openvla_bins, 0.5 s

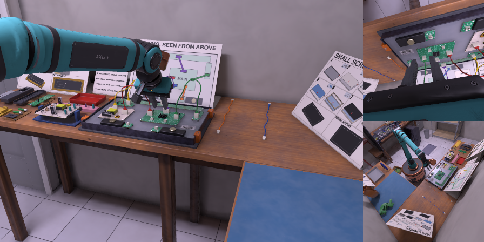R -73 -56 1032, 16 56 81, -95 -13 27, 28. Base. Camera 1347, -1 -90 -44

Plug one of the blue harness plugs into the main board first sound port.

229 118 121 127 128 129 65 128 128 128
